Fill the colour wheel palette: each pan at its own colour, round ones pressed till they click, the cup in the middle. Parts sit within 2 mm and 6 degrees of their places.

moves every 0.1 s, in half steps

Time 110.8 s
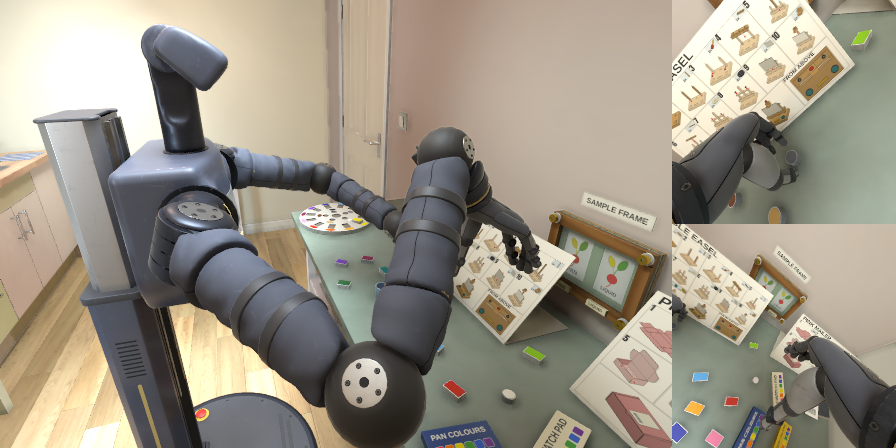C524 R557580386500600500597500524096t515488623i521606624m504606625r487607622l472604602e504573317 L560646463500600500401500487019t515478625i515429626m506457574r490460566l479461559e486583523

L499522502t500495500i500507500
L502508501t500495500i500507500
Lt499495500i500507500
Lt499495500i500507500
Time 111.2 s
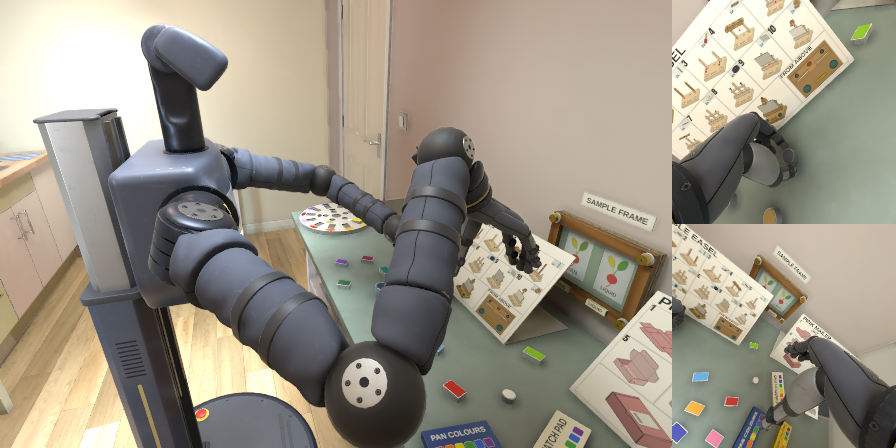C524 R557580386500600500597500524096t515488623i521606624m504606625r487607622l472604602e504573317 L560647463500600500401500487011t515473625i515436626m506457574r490460566l479461559e486585522

Lt500497499i501505498
Lt501492497i501510496m500500498r500500498l500499499
Lt502486496i502514495m500500497r500500497l501500497
L500498500t502484496i502514496m500500497r500500497l501500497
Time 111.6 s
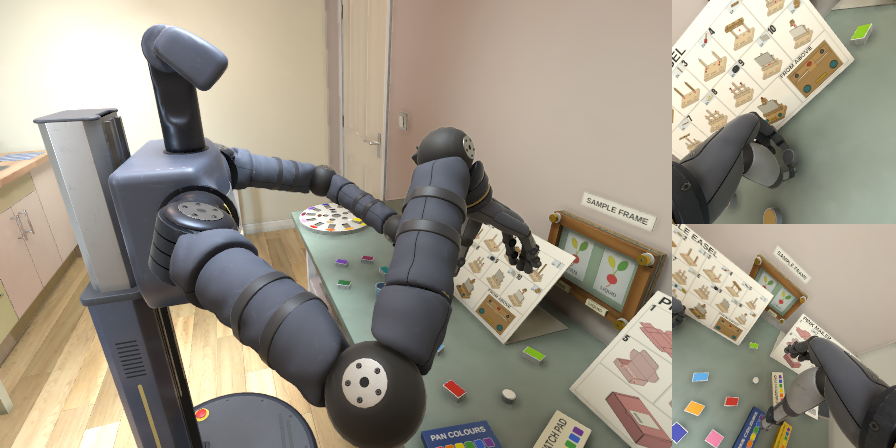C524 R557580386500600500597500524096t515488623i521606624m504606625r487607622l472604602e504573317 L560647463500600500401500487010t515473624i515439625m507457572r490460564l479461557e486585522

L497484503m500500497r500500497l501500497
L495468509m500500497r500500497e500476515
L489458528i502514495m500500497r500500497l500500498
L482456549
